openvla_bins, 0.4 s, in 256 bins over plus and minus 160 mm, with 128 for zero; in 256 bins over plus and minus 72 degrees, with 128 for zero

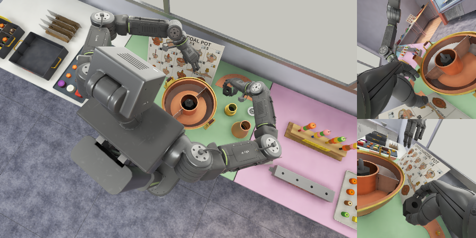R 258 -151 1116, -29 30 91, -45 -88 15, 38, tips 12 12 104, 20 64 106, 5 63 105, -8 35 47, -18 35 42. L 62 -266 1059, 12 26 96, -68 -68 27, 47, tips 13 -9 105, 20 -69 105, 5 -69 105, -9 -34 55, -18 -33 50. Base. Camera 1228, 0 -26 -96

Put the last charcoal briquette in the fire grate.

58 144 109 128 125 117 74 128 128 128 128 128 128 128 128 128 128 128 128 128 128 128 128 127 128 128 128 128 150 128 128 128 128 128 128 128 128 128 128 128 128 128 128 128 128 128 128
